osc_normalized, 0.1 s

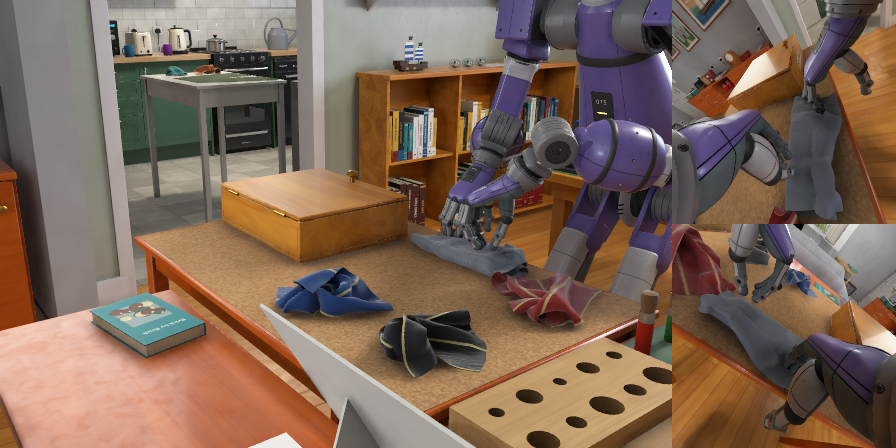R 390 -35 804, -11 0 -99, 99 0 -11, 73, tips 15 3 124, 21 90 125, 4 91 125, -13 91 122. L 487 96 839, 0 0 -100, -44 90 0, 7, tips 15 -36 124, 21 -58 125, 4 -57 125, -12 -58 121. Base. Camera 1370 905 1239, -53 -79 -30, -83 56 -1

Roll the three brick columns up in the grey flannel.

[0.000, 0.000, 0.000, 0.000, 0.000, 0.000, -0.50, 0.000, 0.000, 0.000, 0.000, 0.000, 0.000, 0.000, 0.000, 0.000, 0.000, 0.000, 0.000, 0.001, -0.012, -0.023, -0.002, 0.000, -0.042, 0.86, 0.000, 0.000, 0.000, 0.000, 0.000, 0.000, 0.000, 0.000, 0.000, 0.000, 0.000, 0.000, 0.000, 0.000, 0.000]
